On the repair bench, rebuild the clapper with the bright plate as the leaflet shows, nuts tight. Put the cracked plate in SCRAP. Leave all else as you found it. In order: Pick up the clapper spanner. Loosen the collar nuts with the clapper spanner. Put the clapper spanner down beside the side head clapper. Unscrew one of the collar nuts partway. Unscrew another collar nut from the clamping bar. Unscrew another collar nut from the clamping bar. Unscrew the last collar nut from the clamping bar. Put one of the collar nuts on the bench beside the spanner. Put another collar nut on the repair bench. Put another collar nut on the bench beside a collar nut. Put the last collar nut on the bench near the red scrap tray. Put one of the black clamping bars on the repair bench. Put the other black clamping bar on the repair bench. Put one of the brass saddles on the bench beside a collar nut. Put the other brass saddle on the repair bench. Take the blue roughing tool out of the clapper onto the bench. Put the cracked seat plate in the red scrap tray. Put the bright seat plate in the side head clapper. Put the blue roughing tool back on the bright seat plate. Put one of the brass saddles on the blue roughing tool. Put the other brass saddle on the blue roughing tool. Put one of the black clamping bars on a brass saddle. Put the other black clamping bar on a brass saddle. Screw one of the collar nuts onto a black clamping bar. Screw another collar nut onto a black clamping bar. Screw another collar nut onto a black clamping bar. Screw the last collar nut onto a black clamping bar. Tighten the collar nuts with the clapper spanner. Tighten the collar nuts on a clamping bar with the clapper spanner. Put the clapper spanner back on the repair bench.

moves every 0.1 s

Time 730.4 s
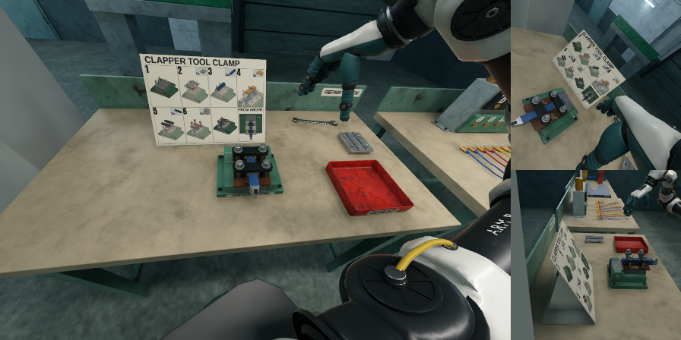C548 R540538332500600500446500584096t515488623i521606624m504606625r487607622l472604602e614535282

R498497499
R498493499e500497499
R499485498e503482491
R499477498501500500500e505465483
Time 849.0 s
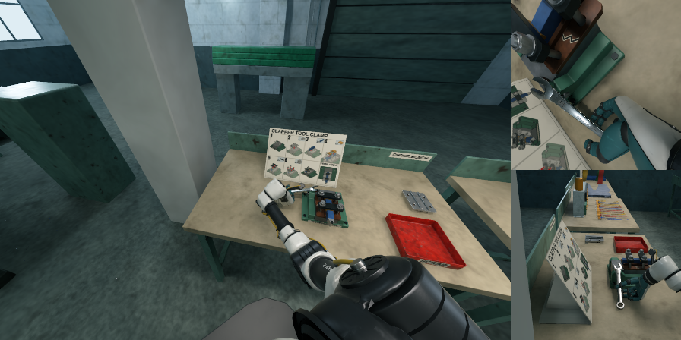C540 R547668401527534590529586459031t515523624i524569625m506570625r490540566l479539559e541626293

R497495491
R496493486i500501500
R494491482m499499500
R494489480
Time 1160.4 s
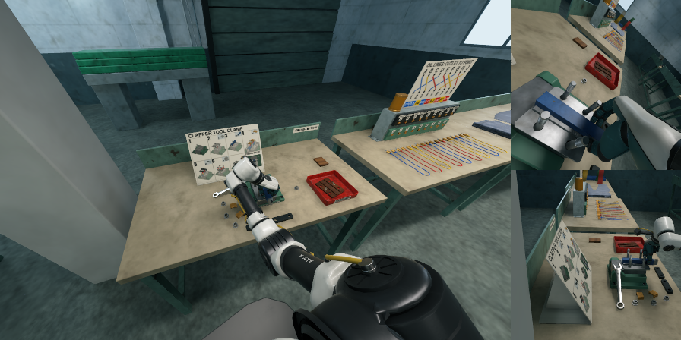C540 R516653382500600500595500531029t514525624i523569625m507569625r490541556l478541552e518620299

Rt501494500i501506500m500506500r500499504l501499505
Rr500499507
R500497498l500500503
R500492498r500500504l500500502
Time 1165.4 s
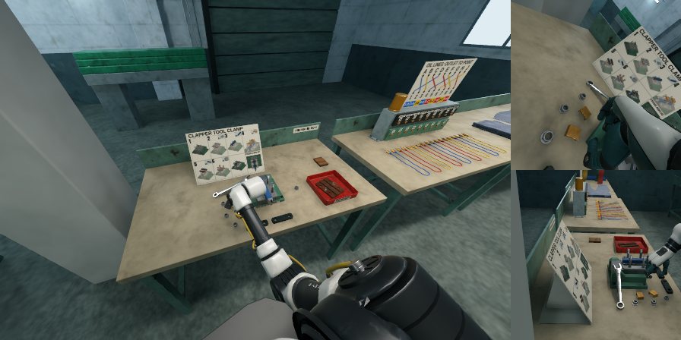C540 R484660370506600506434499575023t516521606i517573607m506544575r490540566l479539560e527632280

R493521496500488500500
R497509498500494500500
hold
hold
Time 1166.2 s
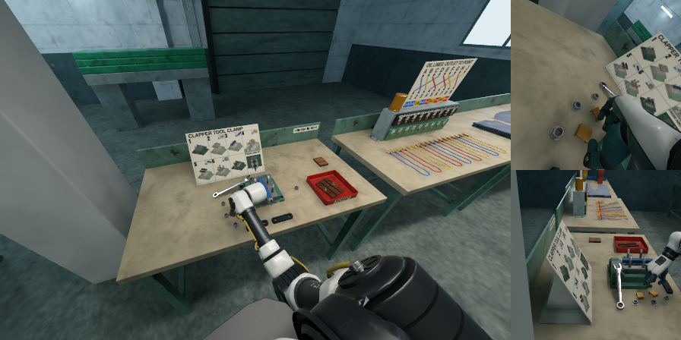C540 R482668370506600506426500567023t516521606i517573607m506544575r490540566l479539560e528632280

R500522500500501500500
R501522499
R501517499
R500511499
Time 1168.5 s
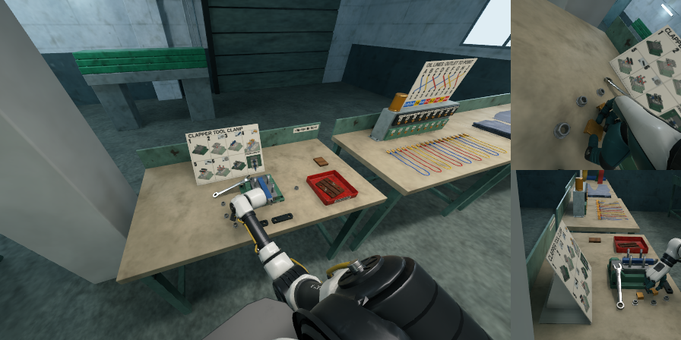C540 R482674370506600506426500568011t518528607i518565608m506544569r491540561l479539555e528633279

R503461503501503499500
R506451507501504499500m500500497r500501497l500501498
R508446511500505498500
R512444515501507498500m500500497l500501498
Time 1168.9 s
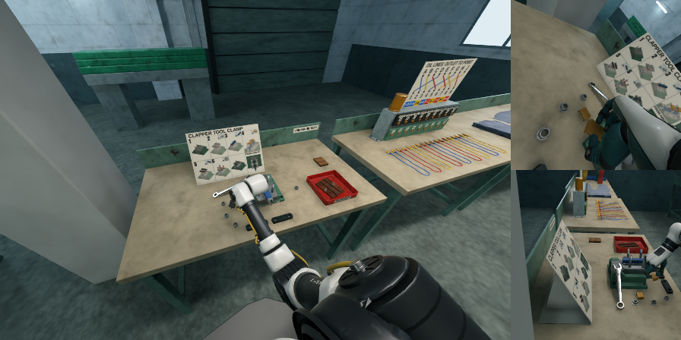C540 R485656374508599507431500572011t518528607i518565608m506544566r491541558l479540553e528631283

R514443519501509497500m500501497r499501498
R518448522501510497500
R520455527502512497500
R524472530502514496500r500502499l500501499
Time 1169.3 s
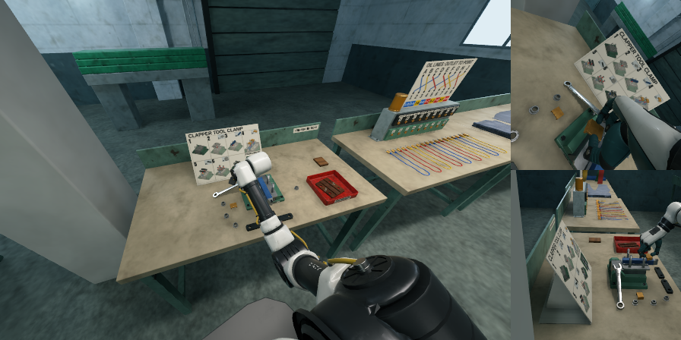C540 R493637383513599508442501581012t518528607i517565608m506545563r490541556l478541551e528625294

R527490535503516495500
R530504537503517495500
R531512538503517495500
R526516532503515496500
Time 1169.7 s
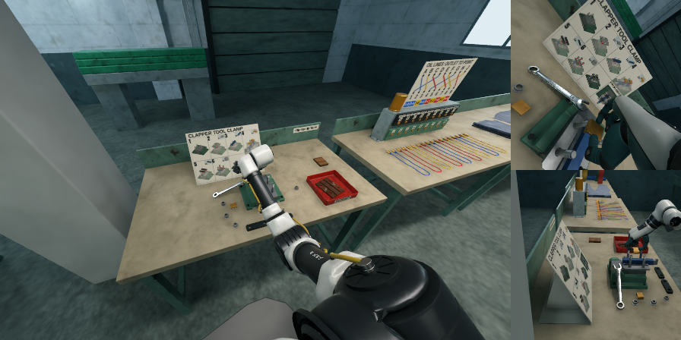C540 R505639398520598507462501592012t518528607i517565608m506545563r490543556l478542551e529620302

R518519522503511497500
R509519511502506498500
R503516503
R500510499
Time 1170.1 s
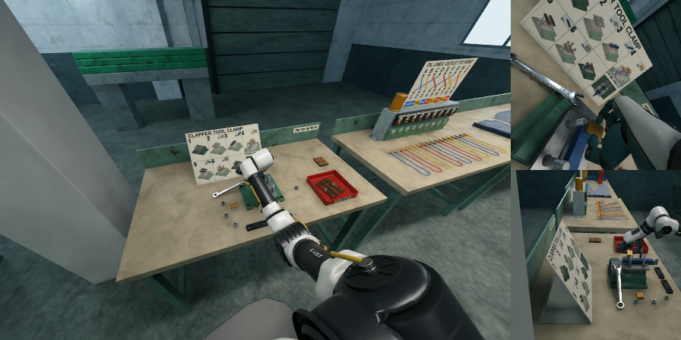C540 R508647403523597507469501595012t518528607i517565608m506545563r490543556l478542551e529619304

R499505498
hold
hold
hold
R500500498500499503500
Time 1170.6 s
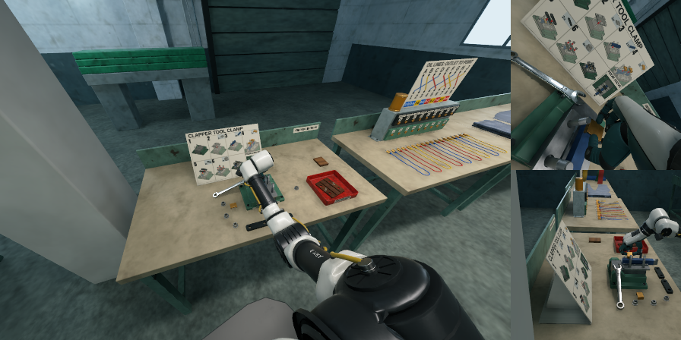C540 R508648403523597507469500595012t518528607i517565608m506545563r490543556l478542551e529619303

R501503498499499507500
R502506499498499509500
R502507499498499508500
R502506499498499505500
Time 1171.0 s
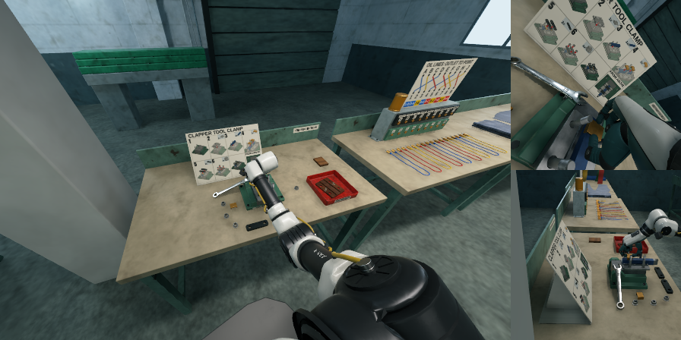C540 R508651403514599505468499595012t518528607i517565608m506545563r490543556l478542551e533619303

R503503499
R502501500
R500502499
hold
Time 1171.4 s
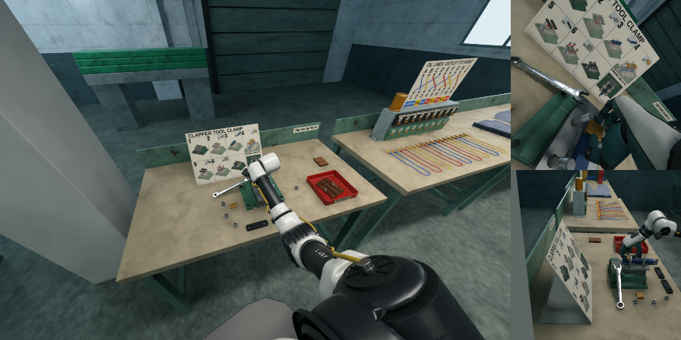C540 R509652403512599504467500595012t518528607i517565608m506545563r490543556l478542551e535619304

R499501498
hold
hold
hold
hold
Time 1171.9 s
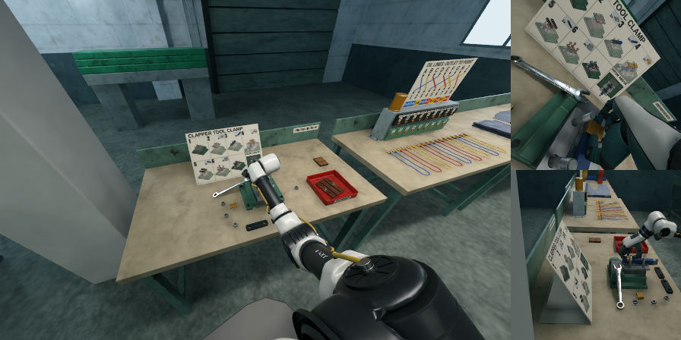C540 R509653403512599504467500595012t518528606i517565608m506545563r490543556l478542551e534619303

Rt499502499i501495498
Rt500501499i501498499
Rt500499500i500501500
Rt500496500i499503500
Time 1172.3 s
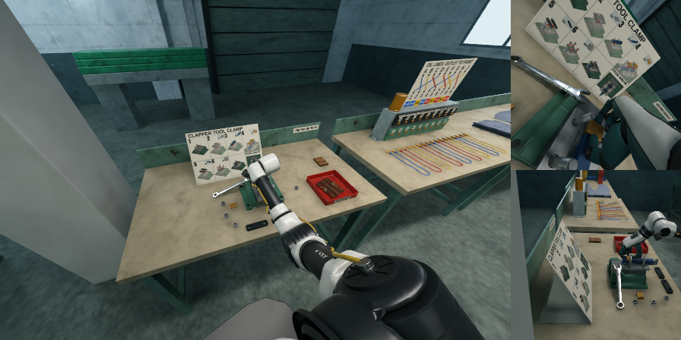C540 R509653403512599504467500595013t517528606i518566608m506545563r490543556l478542551e534619303

Rt500494501i499505500
Rt499493501i499508500m500499505r500498504l500498504
Rt499496500m500498507l500499503
Ri500503499m500499507r500498507l501498506
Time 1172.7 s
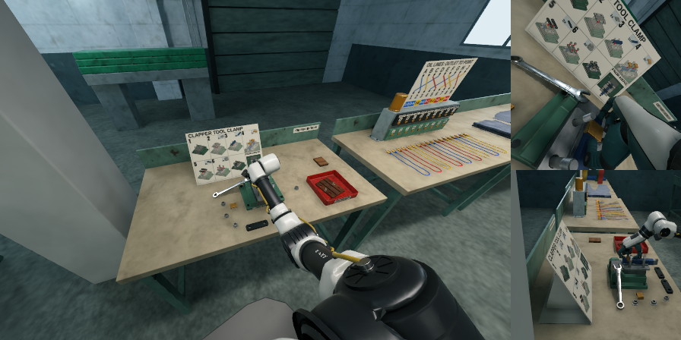C540 R509653403512599504467500595023t516520607i516574608m506543569r490541559l478540554e534620303

R500497498m500500506l501500503
R500492498m500501504r500500504l500500503
R499485498r500500502l500500502
R497475498m500500501r500500502
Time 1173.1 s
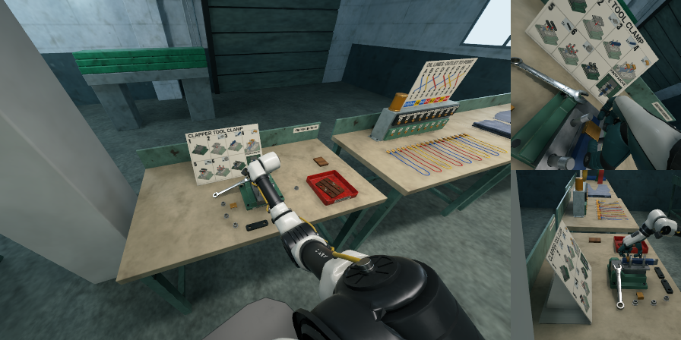C540 R509650403512599504467500595023t516520607i517573607m506544573r490540564l478540558e535619304

R494469496m500500501r500500502
R483471490500500501500l500500501
R470478482
R458487475
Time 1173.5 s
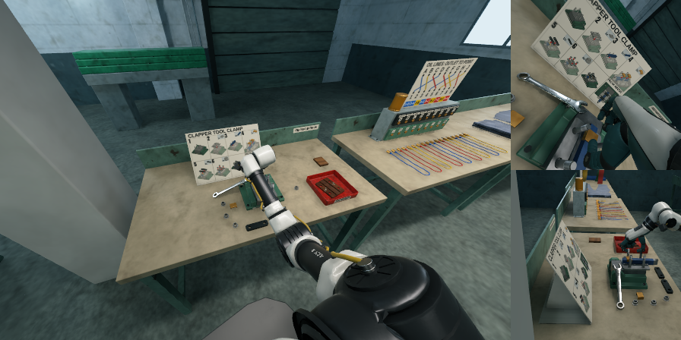C540 R501641398511599504467499595023t516520607i517573607m506544574r490540566l478540559e530619304

R452492472500500501500l501499501
R450499472499501501500
R453506473499501501500
R462520478
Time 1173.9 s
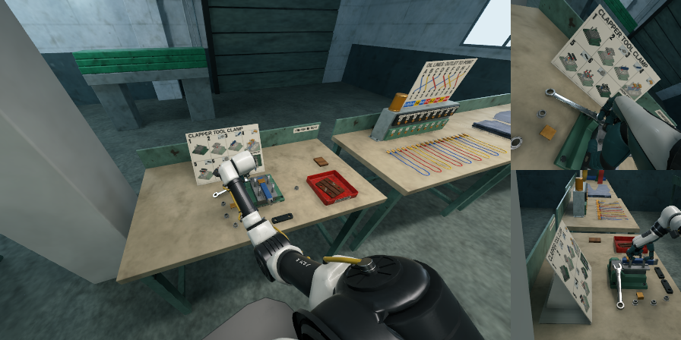C540 R482641388509599504468500595023t516520607i517573607m506544574r490540566l479539560e516621296

R472534483500500501500
R480547487
R485550490500500501500
R490543493
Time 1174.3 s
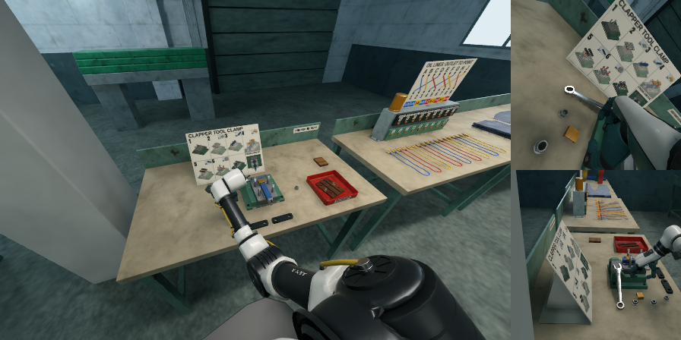C540 R475660384509600503468500595023t516520607i517573607m506544574r490540566l479539560e511624289

R493530495
R496515497
hold
R499499499
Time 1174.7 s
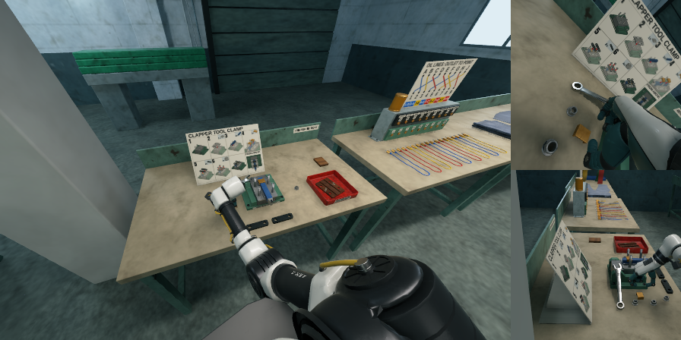C540 R473666383508600503468500595023t516520607i517573607m506544574r490540566l479539560e510625287

hold
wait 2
R500502499
R500507498
R501516498
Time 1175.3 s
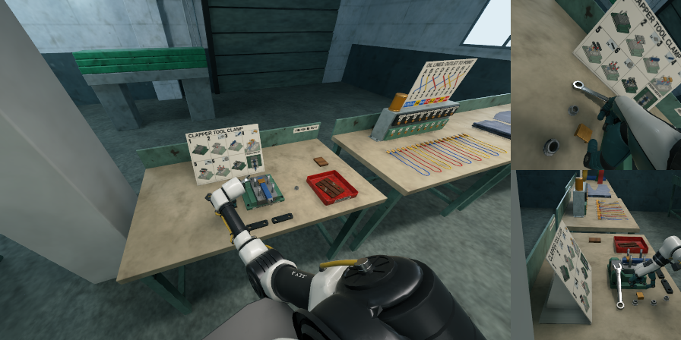C540 R473668383508600503468500595023t516520607i517573607m506544574r490540566l479539560e511625287

R500521499500499500500
R500521499
R500516499
R500510499
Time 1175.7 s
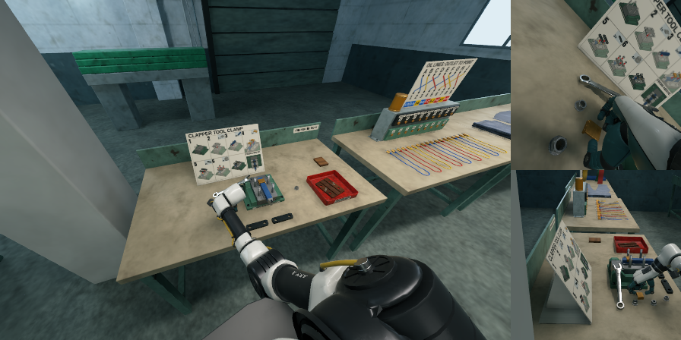C540 R473677383508600503467500595023t516520607i517573607m506544574r490540566l479539560e511625287

R500505499
hold
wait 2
Rt501505500i500496501
hold
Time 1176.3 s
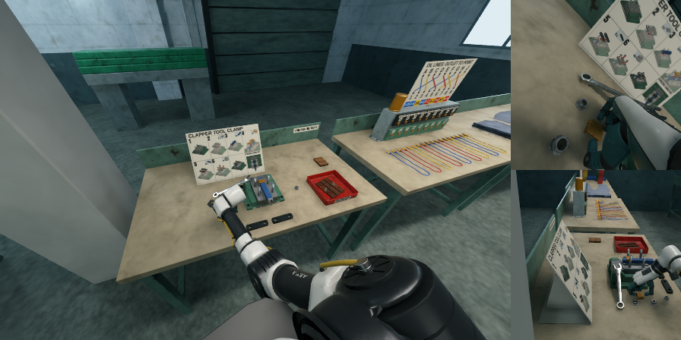C540 R473678383508600503468500595022t516521607i517573607m506544574r490540566l479539560e511625287

Ri501495500
Rt500502500i501495500
Ri501495500
Rt499497500i500495500
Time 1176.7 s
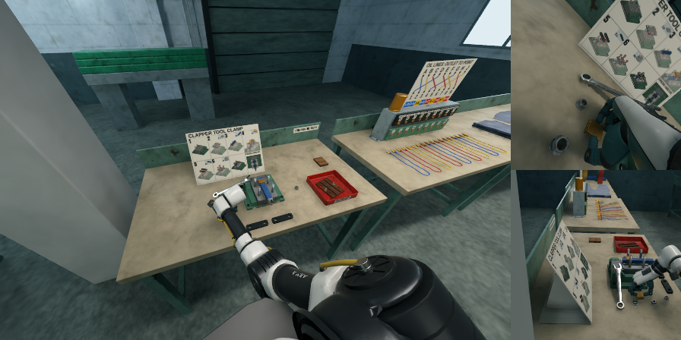C540 R473678383508600503468500595014t517526607i518566608m506544574r490540566l479539560e511625287

Ri500495500
Rt500497500i500495500
Ri501495500
Ri501495500
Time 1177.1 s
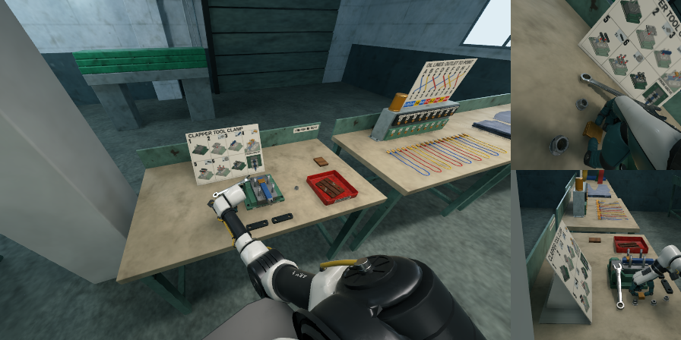C540 R473678383508600503468500595015t517522607i518561608m506544574r490540566l479539560e511625287

Rt500502499i500499499
Rt500505499i500498498m500500498r500500498l500501498
Rt501507498i501496497m500500497r500500497l500500497
Ri501494496m500500497
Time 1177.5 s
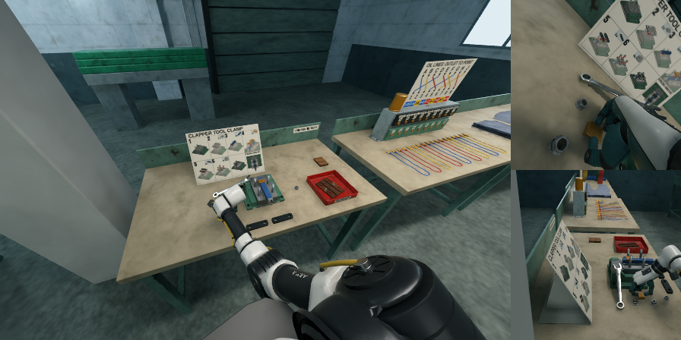C540 R473677383508600503468500595013t517525607i518562608m506544572r490540564l479539558e511625287

Rt500504498i501492496m500500497r500500497l501500497
R499497499i501492496m500500497r500500497
R499492499m500500497r500500497l501501498
R499485499m500500497r500500497l500500498
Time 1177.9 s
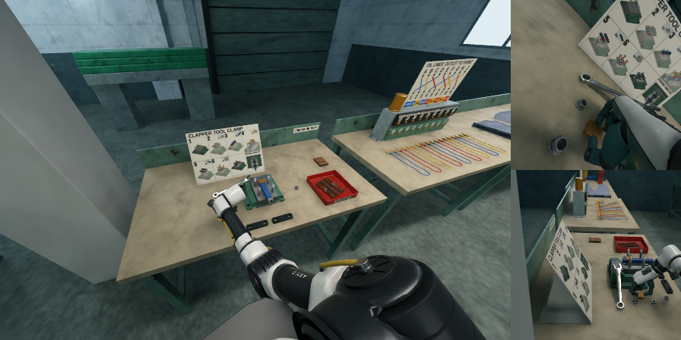C540 R473677383508600503467500595012t518526607i518562609m506544568r490540561l479540555e511625287

R502474499
R505464499m500500497r500501497l500500498
R510454500500500499500
R514447500500500498500m500500497l500501498
